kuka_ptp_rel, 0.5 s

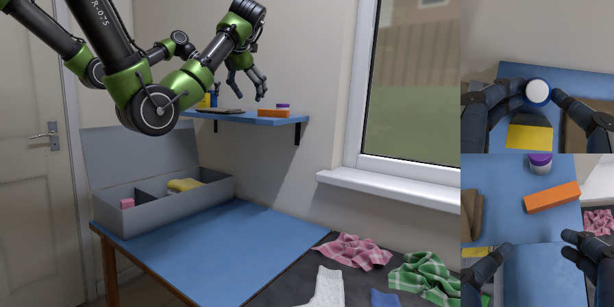R joints 10 20 116 47 -106 96, 621 -220 452, 51 1 -86, -1 -100 -1, 58, tips 0 -38 146, 12 37 146, -12 37 146. L joints -4 42 77 38 -85 90, 800 112 450, 53 0 -85, 0 -100 0, 29, tips 0 24 144, 12 -22 146, -12 -23 147. Torso joints 803. Base. Camera -89 -759 467, 74 64 -22, 66 -76 1

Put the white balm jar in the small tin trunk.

R: PTP_REL {A1 -0.55, A2 13.21, A3 -20.87, A4 -1.52, A5 3.20, A6 -3.94}
R: GRIP(59.1)
L: PTP_REL {A1 0.00, A2 -0.10, A3 0.25, A4 -0.01, A5 -0.09, A6 0.08}
L: GRIP(14.5)
